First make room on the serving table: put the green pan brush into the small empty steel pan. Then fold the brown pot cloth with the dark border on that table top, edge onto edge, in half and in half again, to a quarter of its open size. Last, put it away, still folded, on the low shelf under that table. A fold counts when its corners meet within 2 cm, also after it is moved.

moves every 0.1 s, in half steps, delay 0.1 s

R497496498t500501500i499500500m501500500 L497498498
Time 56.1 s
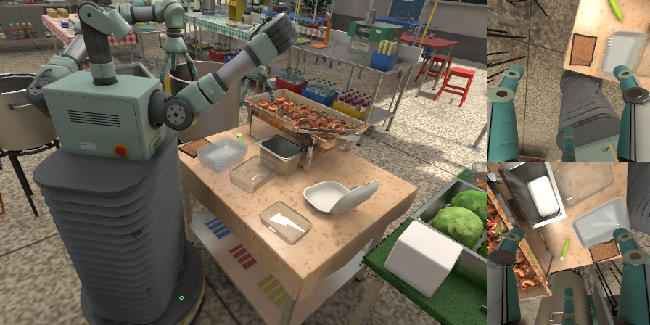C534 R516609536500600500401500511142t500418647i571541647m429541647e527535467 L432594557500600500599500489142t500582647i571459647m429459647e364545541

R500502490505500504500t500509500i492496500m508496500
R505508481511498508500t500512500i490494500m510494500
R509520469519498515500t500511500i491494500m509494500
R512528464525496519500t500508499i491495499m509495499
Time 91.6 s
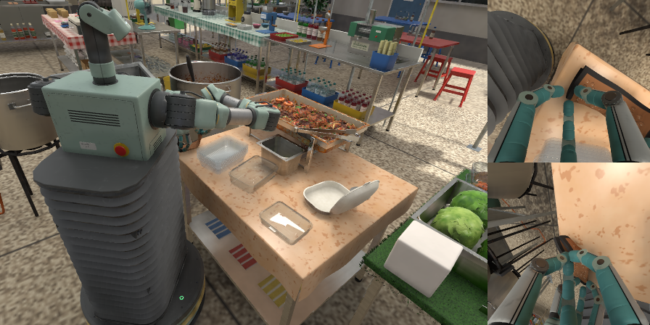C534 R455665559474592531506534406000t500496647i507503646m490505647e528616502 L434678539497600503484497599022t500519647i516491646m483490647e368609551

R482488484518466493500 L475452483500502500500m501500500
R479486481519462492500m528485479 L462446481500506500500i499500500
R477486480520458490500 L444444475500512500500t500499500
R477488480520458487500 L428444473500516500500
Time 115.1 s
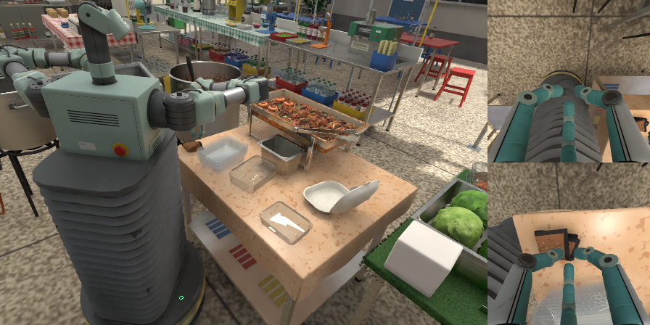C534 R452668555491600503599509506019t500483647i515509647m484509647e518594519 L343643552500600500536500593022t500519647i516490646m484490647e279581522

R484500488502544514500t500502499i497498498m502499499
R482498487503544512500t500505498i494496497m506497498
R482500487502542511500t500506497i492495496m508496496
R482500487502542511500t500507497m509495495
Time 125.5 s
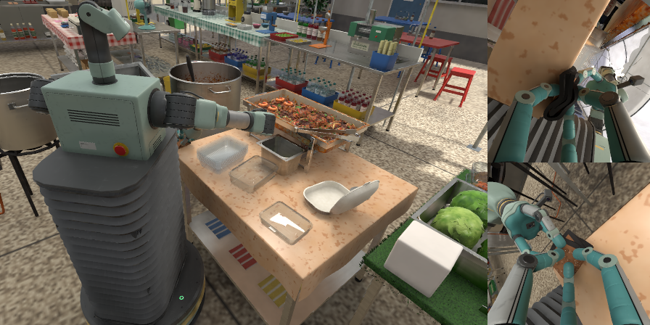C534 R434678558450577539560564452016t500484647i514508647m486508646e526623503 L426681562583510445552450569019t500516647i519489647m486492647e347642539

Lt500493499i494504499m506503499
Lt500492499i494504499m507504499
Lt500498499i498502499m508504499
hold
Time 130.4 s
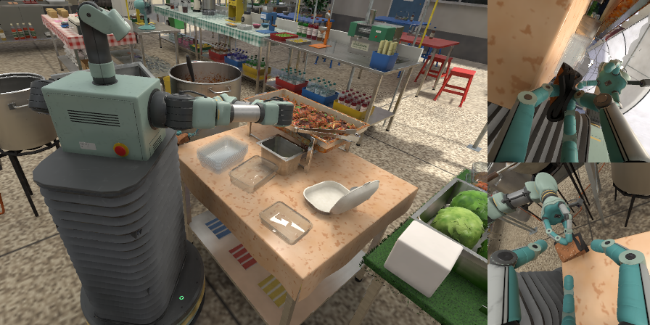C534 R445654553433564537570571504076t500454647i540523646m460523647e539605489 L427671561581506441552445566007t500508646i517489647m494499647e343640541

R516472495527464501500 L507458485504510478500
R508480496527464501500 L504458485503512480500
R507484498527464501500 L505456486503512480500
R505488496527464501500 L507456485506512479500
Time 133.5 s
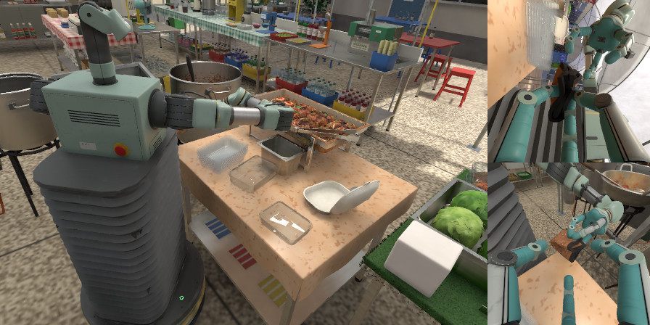C534 R451644551412548505526538589076t500454647i540523646m460523647e539608488 L429654555569488429543427554007t500509646i517489647m494499647e350637543

R456542494501504508500t500501500i499499500m501500500
R448540493502504511500t500506499i492496499m508495499
R449532494502504511500t500501500i498499500m502499500e483532515
R456520494501504508500t500506499i493496499m507496499
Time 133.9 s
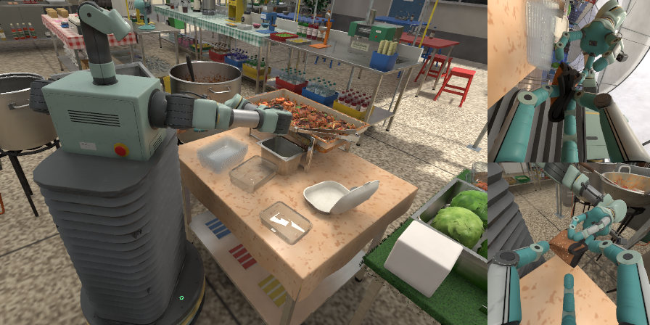C534 R446650551410544507526539588068t500458647i537521646m463521646e537613488 L429654555569488429543427554007t500509646i517489647m494499647e350637543

R470510497t500498500i502501500m498501500
R478504496
Ri503502501
hold
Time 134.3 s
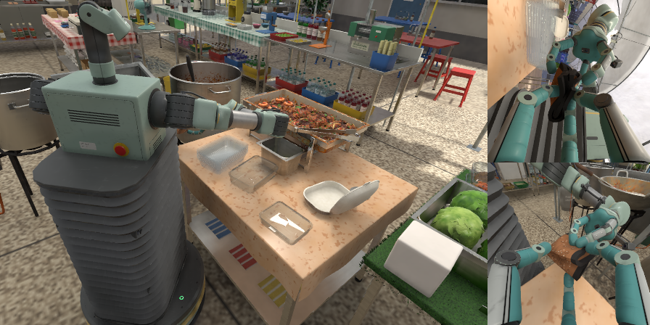C534 R440653550409540509526540588063t500460646i534520646m466520646e536616490 L429654555569488429543427554007t500509646i517489647m494499647e350637543

hold
hold
R496496499501500496500t500508500i493496500m507496500
R494496498500502493500t500511500i490494500m510494500
R492496497500502490500t500511500i489494500m510494500
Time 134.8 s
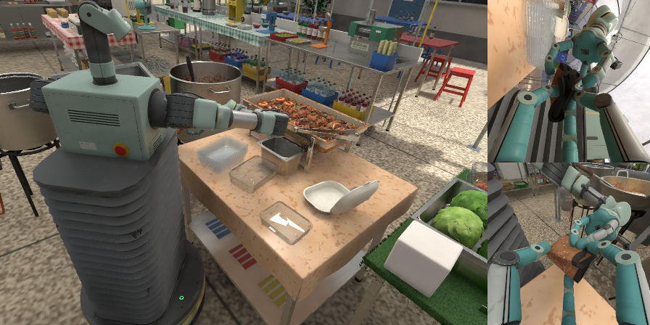C534 R439653550409541509526539588064t500460646i535520647m466520646e536616490 L429654555569488429543427554007t500509646i517489647m494499647e350637543

R492496497501502488500t500511500i489494500m510494500
R492494497500500487500t500511500i489494500m510494500
R494492495500500487500t500511500i489494499m510494500
R494492495498500489500t500511500i489493499m510494500
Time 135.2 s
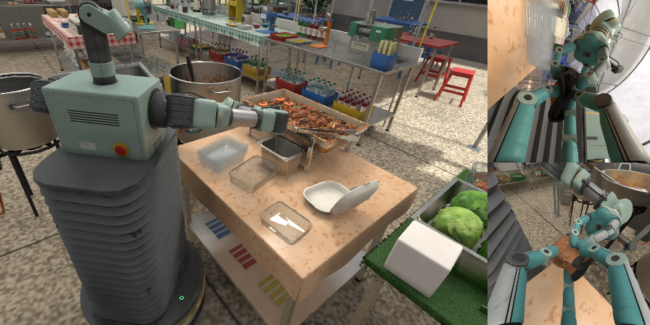C534 R438653550412546510530537588035t500475646i522513647m478513646e536613492 L429654555569488429543427554007t500509646i517489647m494499647e350637543

R494492495498500489500t500506500i495497499m506497500
R494494495t500506498i490494496m509496496
Rt500512494i482489490m517491490
R495498496t500515492i477486487m522489487
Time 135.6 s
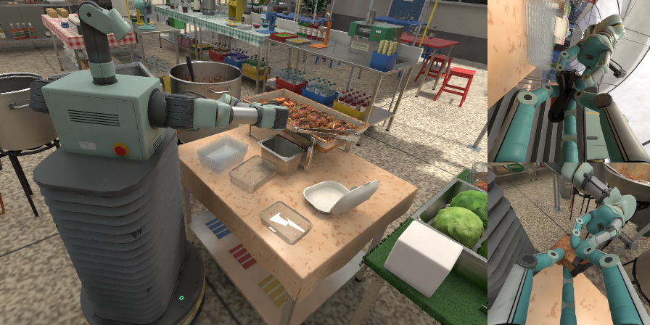C534 R437652549415552510532536588020t500484647i516510647m483508647e536610494 L429654555569488429543427554007t500509646i517489647m494499647e350637543

R497498498i479487488m519491490
R498498499m518492490 L497496498
R500498500
R500500500
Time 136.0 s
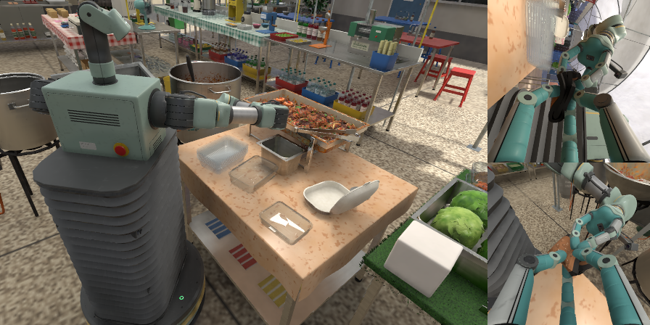C534 R437652550415552509532536587012t500488644i513508646m487505645e535610494 L429654555569488429543427554007t500509646i517489647m494500647e350637543

R500500500
R502500501
hold
R502498501
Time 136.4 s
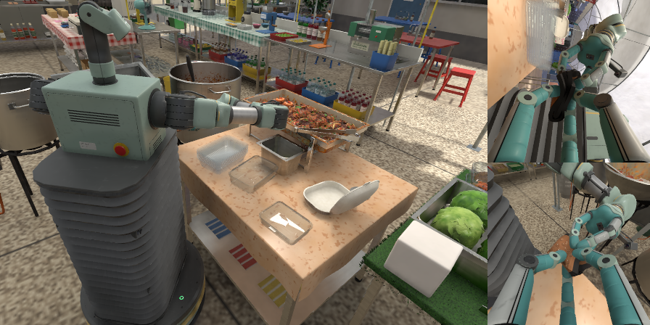C534 R438652550415552509532536588011t500488644i513507646m487505645e535610494 L429654555569488429543427554007t500509646i517489647m494500647e350637543

hold
R500498500
hold
hold
hold
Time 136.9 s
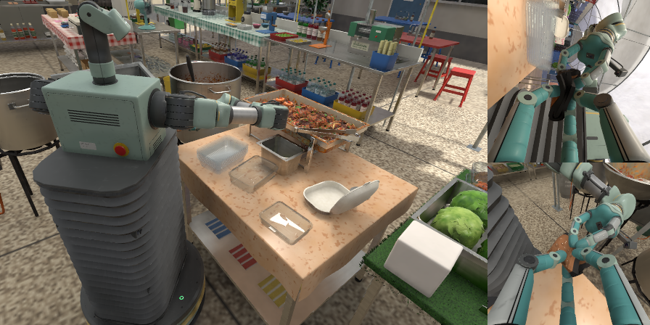C534 R438652550415552509532536587011t500488644i513507646m487505645e535610494 L429654555569488429543427554007t500509646i517489647m494500647e350637543

Lt500493496i488509494m510503493
Lt500508499i499502497m496495498
Rt500511495 Lt500519500i511495499m479485500
Lt500523500i516493499m474482500
Lt500523501i516493500m474481501
Li512494500m485490500
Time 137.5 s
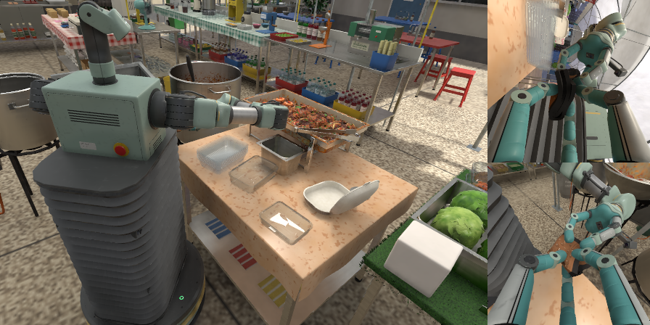C534 R438652550415552509532536587011t500488645i512507646m486505645e535610494 L429654555569488429543427554035t500525646i525485646m480489646e350637543

Lt500507500i504498500m495497500
Li499500500
hold
Lm501501500
hold
L497496498
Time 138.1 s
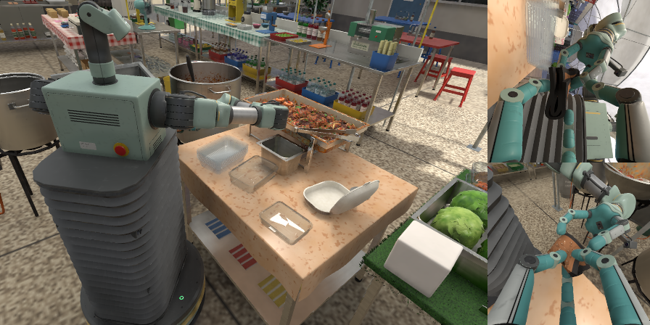C534 R438652550415552509532536587010t500488645i511507646m486505645e535610494 L429654555569488429543427554060t500538647i533481646m467481646e350637543

L496498499
L493498502
L488498506499498502500
L482498511499496504500
L471498515500492507500
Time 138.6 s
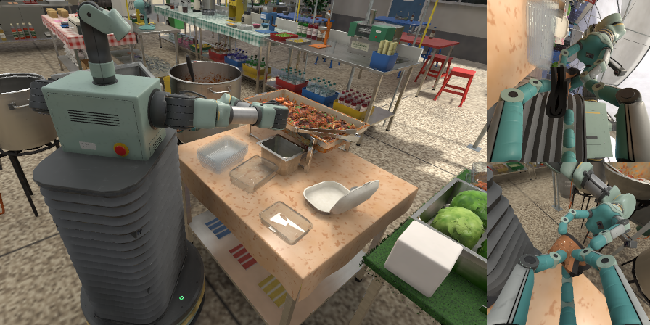C534 R438652550415552509532536587010t500488645i511507646m486505645e535610494 L429654556570488429543427554060t500538647i533481646m467481646e350637543

L458496518500488513500
L440492510499482517500
L422486496499478524500
L409480484499474527500e339490468
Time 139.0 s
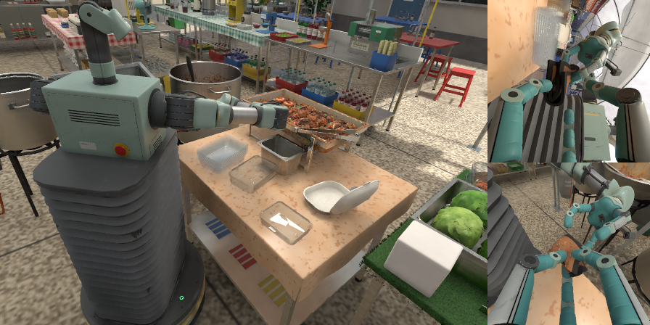C534 R438652550415552509532536587010t500488645i511507646m486505645e535610494 L423655560575493434544431557060t500538647i533481646m467481646e341636543

L404476477498474529500
L404474474498472529500
L407476474498472529500
L407478474498474529500
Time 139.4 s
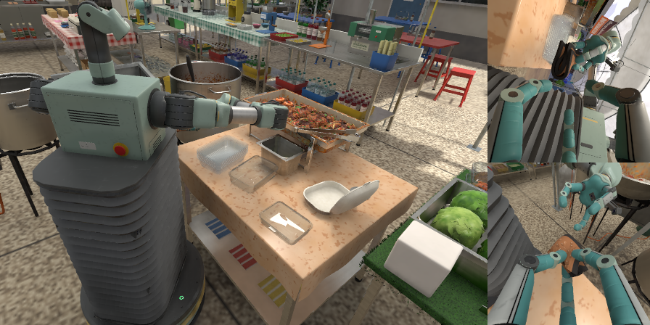C534 R438652550415552509532536587010t500488645i511507646m486505645e535610494 L407652557584506446545438564060t500538647i533481646m467481646e313634536

L407476474497474528500
L411476475498476526500
L419480478499476524500
L433484482500480520500
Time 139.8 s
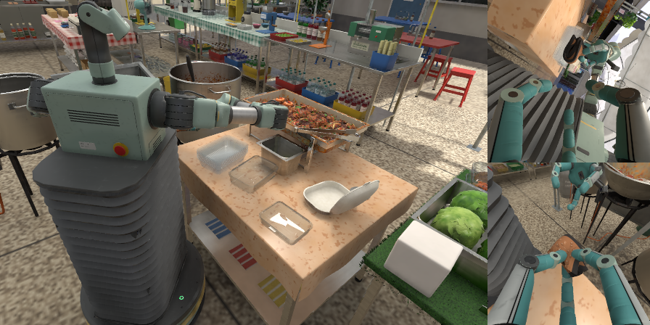C534 R438652550415552509532536587010t500488645i511507646m486505645e535610494 L391649554590520460544447573060t500538647i533481646m467481646e291626525

L448486486499486517500
L464490491499490512500
hold
L492496497
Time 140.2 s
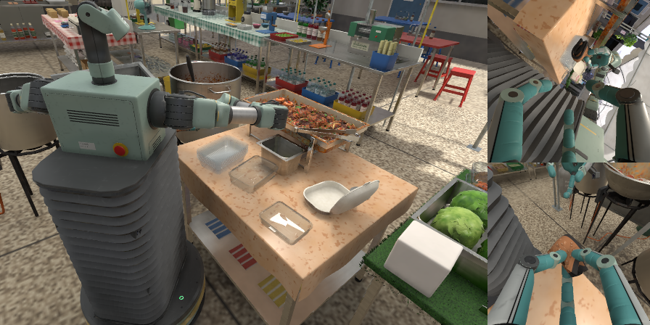C534 R438652550415552509532536587010t500488645i511507646m486505645e535610494 L381647552590530470542452577060t500538647i533481646m467481646e281619518

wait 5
L501498498
hold
hold
R502496497504504501500 L501498498
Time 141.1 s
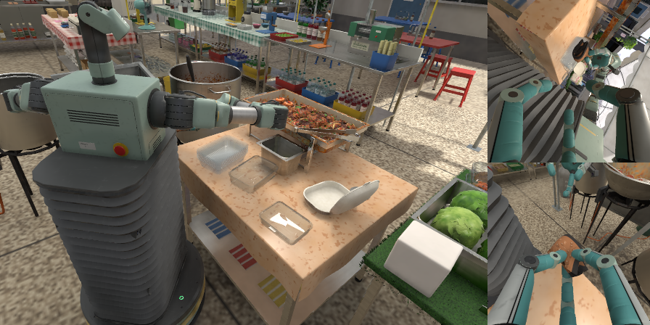C534 R438652550415552509532536587010t500488645i511507646m486505645e535610494 L380647552590531470541453578060t500538647i533481646m467481646e280619517

R508494496508510503500
R512492494511516506500
R518490493514520508500
R522490494517526511500
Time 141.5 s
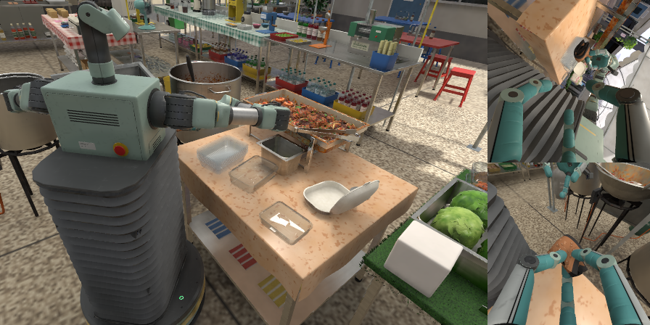C534 R439652550415550517537533587010t500488645i511507646m486505645e537611491 L381647552590531470541453578060t500538647i533481646m467481646e280619517

R529488495520532513500
R534484495519536517500
R538482496519538517500
R540480497517540521500
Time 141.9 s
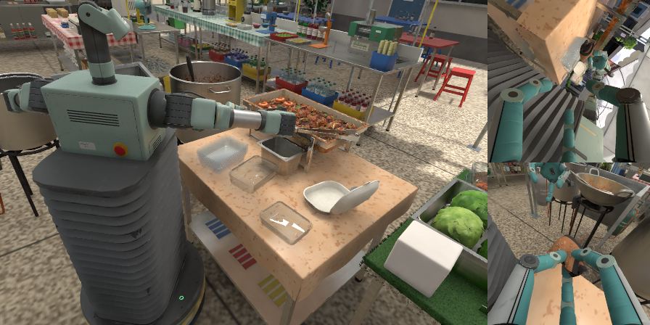C534 R444650550417540538550527582010t500488645i511506646m486505645e541611480 L381647552590531470541453578060t500538647i533481646m467481646e280619517

R543480500515540519500e518476453
R546480500513540522500e515474461
R547480501513540522500e513474467
R550478498513540525500
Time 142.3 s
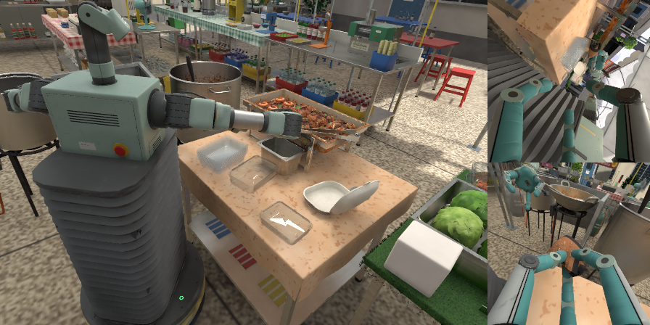C534 R452646551425527560566528570010t500488645i512506646m487505645e545608471 L381647552590531470541453578060t500538647i533481646m467481646e280619517

R555476497512538527500
R562478494513536530500
R570476491515534529500
R579474475517532528500
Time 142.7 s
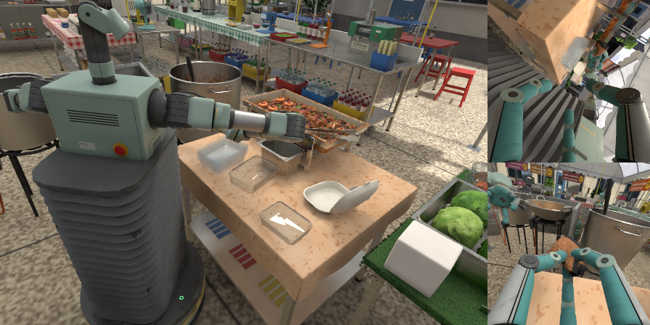C534 R463642551437510577575535557010t500488645i512506646m487505645e546606463 L381647552590531470542453578060t500538647i533481646m467481646e280619517

R591472456519528522500
R592476429520518510500
R586482404520508497500
R569490387515498487500
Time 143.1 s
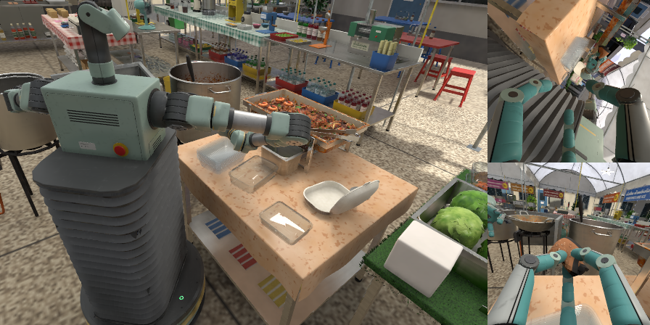C534 R478638543449496586579537549010t500488645i512505646m487505645e548602452 L381647552590531470541453578060t500538647i533481646m467481646e280619517

R555496376512494481500
R537502369509492482500
R523508367507492488500t500511494e489442442
R507514365504494498500e490462457
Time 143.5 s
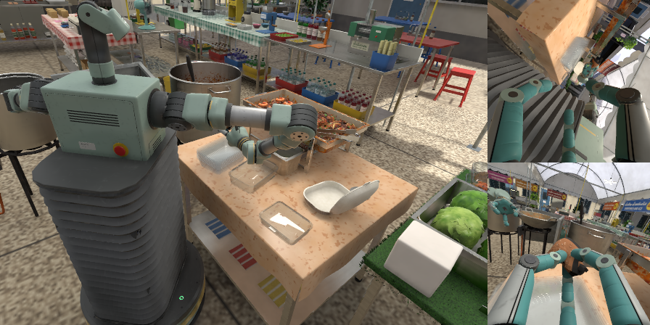C534 R488638522446495584581526553010t500488645i512505646m487505645e547588438 L381647552590531470541453578060t500538647i533481646m467481646e280619517

R495518365503500510500
R479524366499508522500
R468530370495514529500
R459538373493520532500
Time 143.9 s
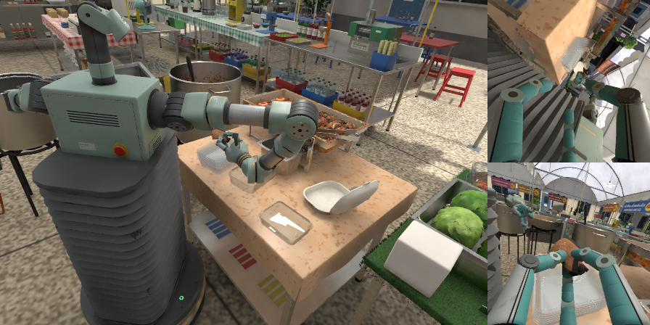C534 R486641499447491585579531553010t500488645i512505646m487505645e546584432 L381647552590531470541453578060t500538647i533481646m467481646e280619518

R453546376490524530500
R452556381486528525500e493652542
R452564385482530517500e477660510
R452572385478534509500e461662475
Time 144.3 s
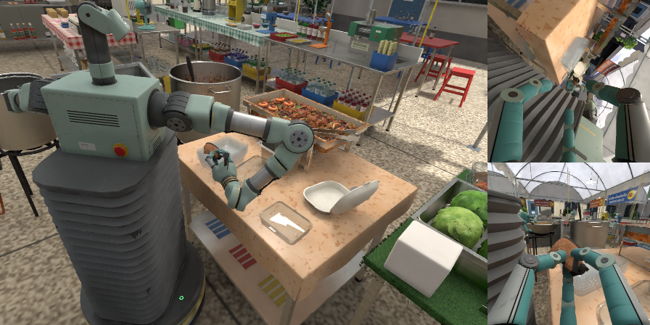C534 R480649479461489591579547539010t500488645i512505646m487506645e547601440 L381647552590531470542453578060t500538647i533481646m467481646e280619518

R452578385474538501500
R458584393471538495500
R466588403470538493500
R471594413472538494500
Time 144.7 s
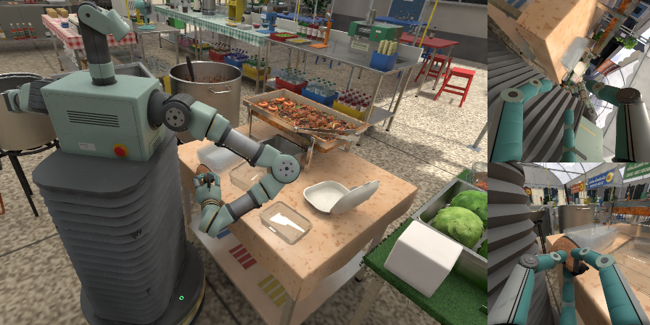C534 R473663460482503598584552514010t500489644i512505646m487506645e539627434 L381646552590531470542453578060t500538647i533481646m467481646e280619518

R476598419474540495500
R481604425475540496500
R487608432478542499500
R492610441482542501500
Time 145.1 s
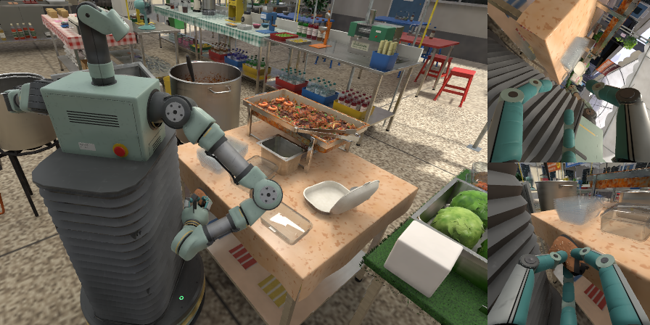C534 R469681447505518598586550486010t500489644i512505646m487507645e526642418 L381647552590531470541453578060t500538647i533481646m467481646e280619518

R496608449484542501500
R500598457488540503500
R501584466492534504500
R502566474495528504500
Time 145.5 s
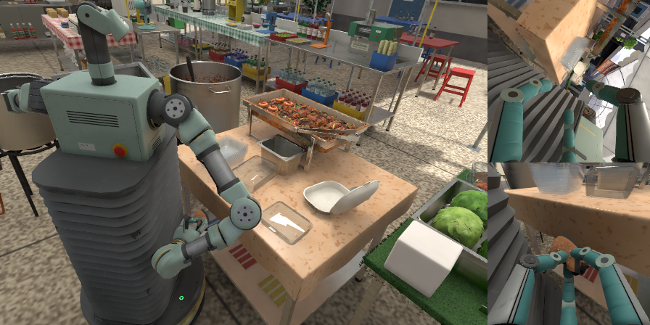C534 R469700438529526592579549462009t500490644i512505646m487507645e511648404 L380647552590531470541453578060t500538647i533481646m467481646e280619518

R503550482496520502500
R501530488
R502514494499506502500m517490490
hold
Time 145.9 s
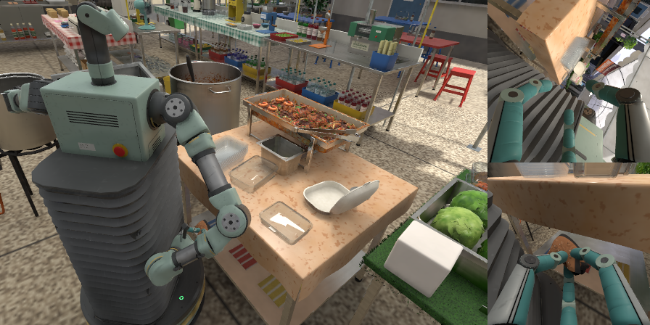C534 R470708435538528588574549453009t500490643i512505646m488507645e502651399 L380647552590531470541453578060t500538647i533481646m467481646e281619518

hold
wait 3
R502498501
hold
hold
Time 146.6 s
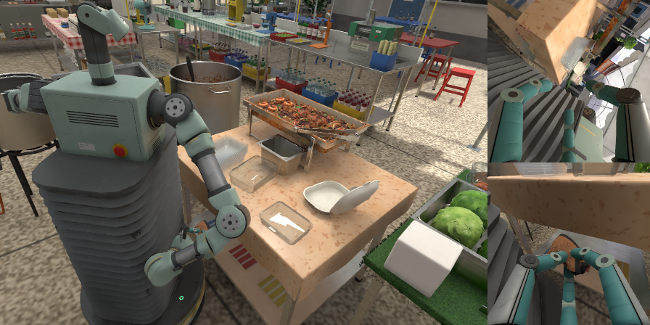C534 R470709435539528588573549452009t500490643i512505646m487507645e502651398 L380647552590531470541453578060t500538647i533481646m467481646e281619518

hold
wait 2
R501500498 L501500498
R501508498e499512504 L501506498e500502503
R501518498e499522504 L501516498e500514503
